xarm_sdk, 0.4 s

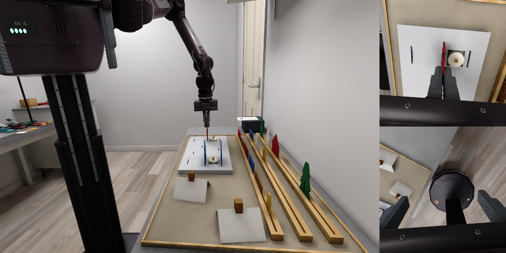R 438 69 378, 0 0 -100, 0 -100 0, 110. L -4 552 109, 0 1 -100, 56 83 1, 2. Base. Camera 739 104 349, -87 41 -27, 45 89 -7
right.set_servo_cartesian([438.1, 68.8, 378.0, 179.9, 0.1, 0.0])
right.set_gripper_position(850)
left.set_servo_cartesian([-4.2, 551.7, 108.8, 179.6, 0.0, 146.0])
left.set_gripper_position(15)
base.move(0.0, 0.0, 0.0)

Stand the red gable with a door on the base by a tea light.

right.set_servo_cartesian([438.3, 69.0, 378.0, 179.9, 0.0, 0.0])
left.set_servo_cartesian([-3.5, 551.0, 99.3, 179.6, -0.1, 146.0])
left.set_gripper_position(0)
